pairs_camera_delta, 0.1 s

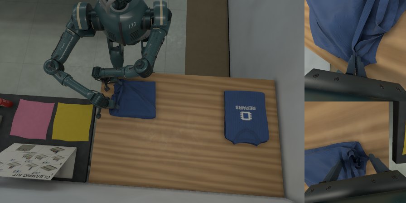R -272 39 1215, 16 23 96, -98 -3 17, 82. L -225 -126 1267, 49 22 84, -87 5 50, 4. Base. Camera 2018, -1 -22 -98

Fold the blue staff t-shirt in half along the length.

R: position x=+1 y=+2 z=+12 rotation rx=-0.1 ry=+0.0 rz=+0.0 | L: rotation rx=+0.0 ry=+0.1 rz=+0.0 grip=-4
